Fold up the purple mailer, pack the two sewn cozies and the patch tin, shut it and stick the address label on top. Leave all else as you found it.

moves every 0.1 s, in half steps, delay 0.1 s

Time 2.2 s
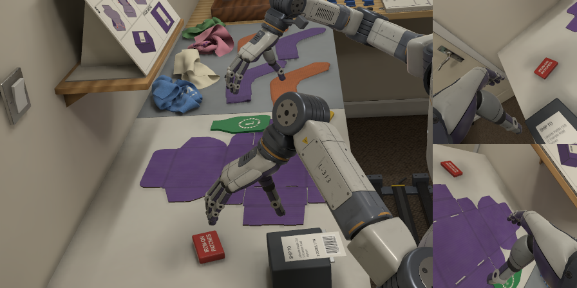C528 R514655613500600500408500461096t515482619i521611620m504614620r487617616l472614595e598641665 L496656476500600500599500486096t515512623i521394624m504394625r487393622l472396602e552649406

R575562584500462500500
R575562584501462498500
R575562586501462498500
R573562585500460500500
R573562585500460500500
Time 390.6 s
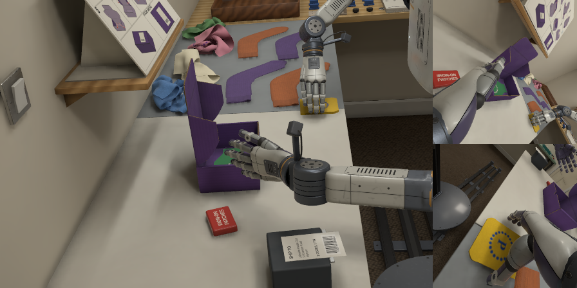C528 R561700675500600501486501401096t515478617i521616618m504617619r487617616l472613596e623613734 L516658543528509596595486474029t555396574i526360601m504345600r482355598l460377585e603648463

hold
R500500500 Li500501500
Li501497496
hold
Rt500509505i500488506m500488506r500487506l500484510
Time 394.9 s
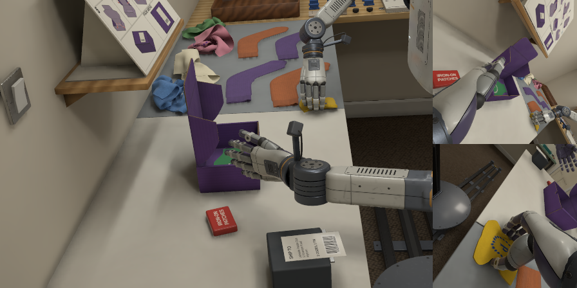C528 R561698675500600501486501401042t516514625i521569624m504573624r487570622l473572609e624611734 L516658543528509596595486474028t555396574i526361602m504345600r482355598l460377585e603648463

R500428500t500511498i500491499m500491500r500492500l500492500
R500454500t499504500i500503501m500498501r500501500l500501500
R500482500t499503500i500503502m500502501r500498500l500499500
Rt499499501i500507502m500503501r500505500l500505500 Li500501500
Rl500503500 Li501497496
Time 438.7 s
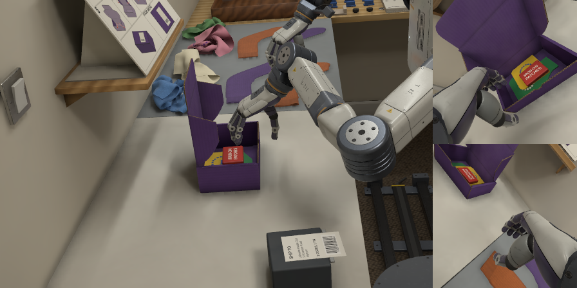C528 R538666673495600498405495470049t515515624i521579625m504579625r487579621l473581609e626605734 L508672575500600500599500483070t515496624i521411626m504411626r487410622l472408608e554641495

L551488372500512500500
L549486371501512498500e613444380
L547488376501512498500
L539490395501510498500
L531492422500508500500
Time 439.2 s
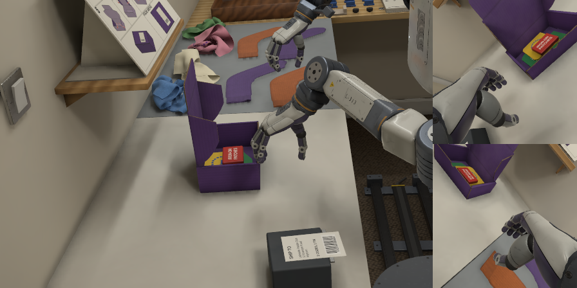C528 R538666673495600498405495470049t515515624i521579625m504579625r487579621l473581609e626605734 L521669542500600500596500473070t515496624i521411626m504411626r487410622l472408608e585628462

L517496455
hold
hold
hold
hold
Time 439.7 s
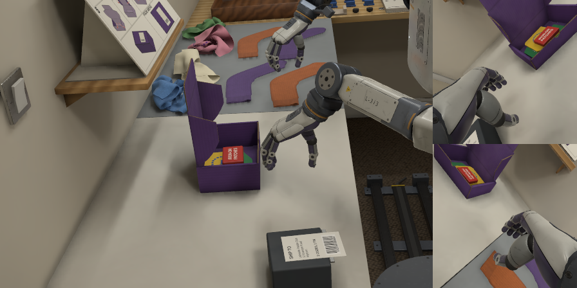C528 R538666673495600498405495470049t515515624i521579625m504579625r487579621l473581609e626605734 L523668536500600500596500471070t515496624i521411626m504411626r487410622l472408608e592624458

B500500501
B500500511
L500500500 B500500528
B500500545
B500500557
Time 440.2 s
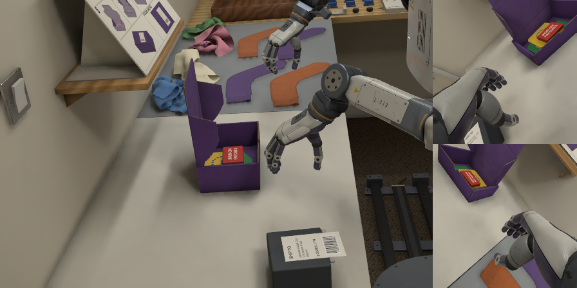C528 R532666666495600498407495463049t515515624i521579625m504579625r487579621l473581609e616605733 L528668528500600500598500478070t515496624i521411626m504411626r487410622l472408608e602624455

B500500560
B500500554
B500500540
B500500522
hold
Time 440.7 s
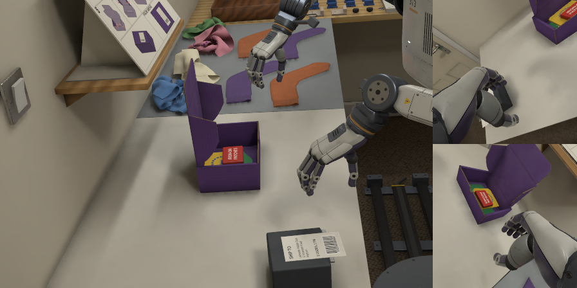C528 R521666646496600498415495448049t515515624i521579625m504579625r487579621l473581609e592605727 L541668509500600500600500495070t515496624i521411626m504411626r487410622l472408608e626624451

hold
hold
hold
hold
R484518503496500494500t500493500i500507500m500507500r500507500l500507500 L489490524500500504500t500507500i500492500m500492500r500493500l500494497
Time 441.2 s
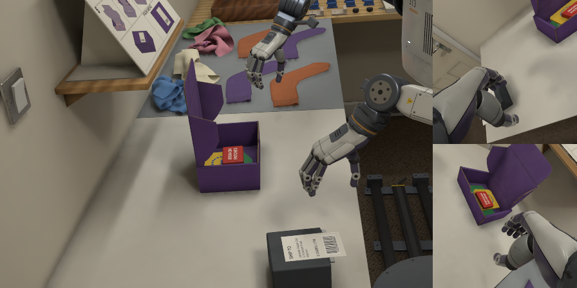C528 R522666646495600497415495448049t515515624i521579625m504579625r487579621l473581609e592605727 L540668510500600500600500495070t515496624i521411626m504411626r487410622l472408608e626624451

R466536506492498488500t500481500i500519500m500519500r500519500l500514498 L476480553502500507500t500512500i500489500m500488500r500489500l500490496
R445558511486498482500t500473499i500522500m500525500r500525499l499524491 L459468587500502511500i500489500r500489500
R427568517482498478500t500472494i500528493m500529495r500523497l500520490 L447462606499502515500l500496498
R415570521479498475500i500519493r500518495 L444456616500500517500t500501500l500499499
R408564523478498473500t500489495r500512496 L445454618502500518500e370528568
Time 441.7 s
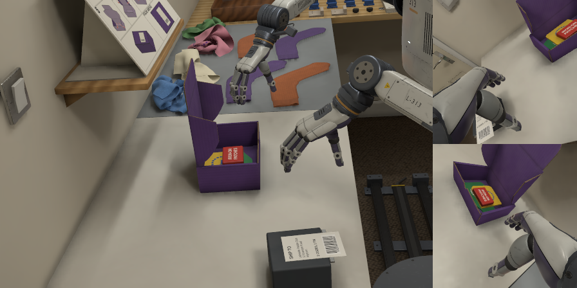C528 R508679649511598486416502446096t515483620i521610621m504612622r487609619l473605602e584620724 L530660530490599500599510494095t515508624i521398625m504399626r487398622l472400604e603634459

R402552521477498470500t501496498l500504497 L446454616502502518500l500500501
R398540515476498467500t500498499l500504497 L446456616502502518500l500501501
R399526496471498463500 L446458614503502516500
R404514477469496463500 L448460609501500515500l501500500
R422506447470496461500l499504497 L449458607501500515500l500499499e413486593
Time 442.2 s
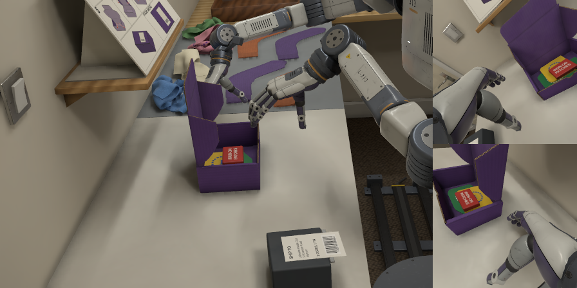C528 R485688648540584464420514442096t515479618i521614619m504615620r487616617l474607600e562641705 L516649558476597502597524493094t515508624i521398626m504399626r487398622l472400605e575636480

R442502422472498462500 L449458611502502518500e423482597
R462500407475498465500 L448456615502502518500e430478602
R477502402477498470500 L448456615502502518500l500499500e438478607
R488504412481498476500l499504497 L446456616502500518500e446474608
R493504429484498479500 L444456616502500518500e455470607
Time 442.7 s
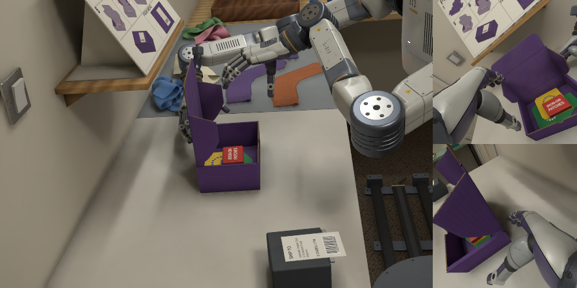C528 R477687626563560450427523436096t515479618i521615619m504615620r487616617l473608600e543646680 L502638587463593503592537493094t515508624i521398626m504399626r487398622l472398604e557631506

R496502460492500488500 L437464600501502515500e467470594
R498502482l499504497 L426474583501502513500e477474577
L416492552e487484557
L409506526e490470533
R500500500500500500500 L418526508e492458510
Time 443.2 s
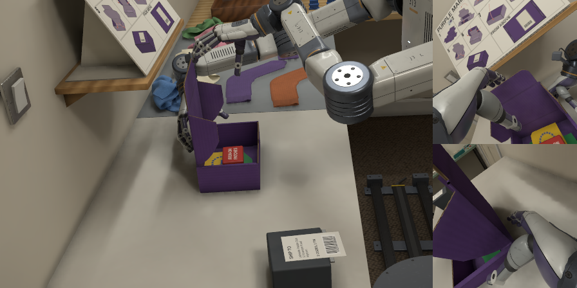C528 R476687621566554448428524435096t515479618i521615619m504615620r487616617l473611597e541646674 L483634605455589503589545493094t515508624i521398626m504399626r487398622l472399604e551624524

L430536499e494454500
L444546500e496466505
L453548499e498472506
L460544500e499484508
L467536498e497496514
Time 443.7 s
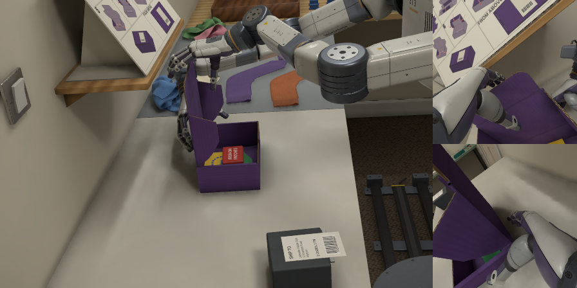C528 R476687621566554448428524435096t515479618i521615619m504615620r487616617l473611597e541645674 L470643605455589503589545493094t515508624i521398626m504399626r487398622l472399604e550616526

L478522500e501508509
Le501508503
hold
hold
hold
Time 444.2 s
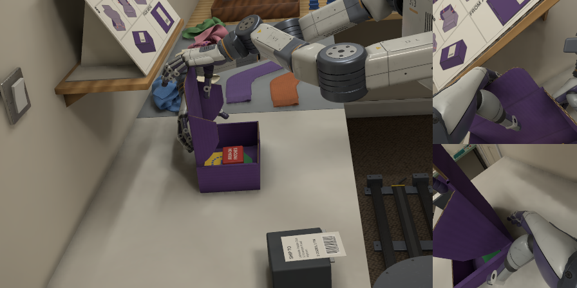C528 R477687621566554448428524435096t515479618i521615619m504615620r487616617l473611597e541646674 L467646605455589504589545493094t515508624i521398626m504399626r487398622l472399604e550616528

hold
hold
hold
R497500501
hold
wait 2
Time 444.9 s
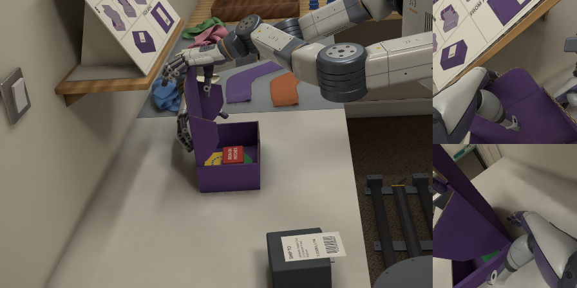C528 R476687621566554448428524435096t515479618i521615619m504615620r487616617l473611597e541646674 L467646605455589504589545493094t515508624i521398626m504399626r487398622l472399604e550616528

R507500498 L498512499
R514500497 L499520497
R518500498 L499522497
R518500498 L501512498501500503500
R518500498 L511508500
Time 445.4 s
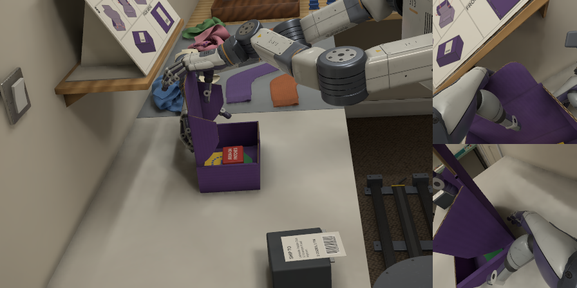C528 R479687620566554448428524435096t515479618i521615619m504615620r487616617l473611597e543647677 L466650605455589504589545493094t515508624i521398626m504399626r487398622l472399604e550618527

R516500497 L522510498500500500500
R510502497 L537514497e503504482
R503500499 L546518496e502502477
L551524496
L549528495501500503500
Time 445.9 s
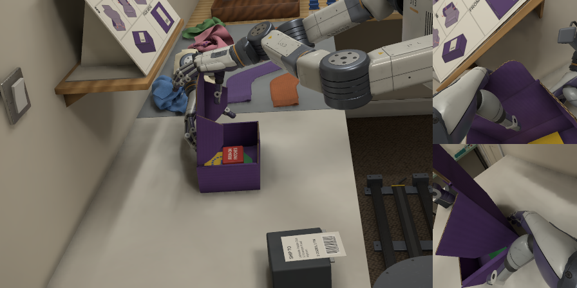C528 R482687620566554448428524435096t515479618i521615619m504615620r487616617l473611597e545648680 L474651604454589503588546492094t515508624i521398626m504399626r487398622l472399604e551618524

L542530497
L531532497502498505500
L520530497503498510500
L513530499502500518500
L509532499503500525500l500501500
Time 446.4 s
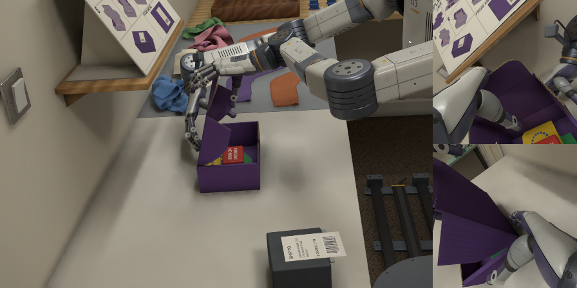C528 R482687620566554448428524435096t515479618i521615619m504615620r487616617l473611597e545649680 L484653603446584503583555493094t515508624i521398626m504399626r487398622l472399604e552623519

L504536500506500530500e508536495
L500542500505500532500
L496544500504500534500l500498500
L489540500506500536500l499497499
L487532501506500541500l500498499e510542514
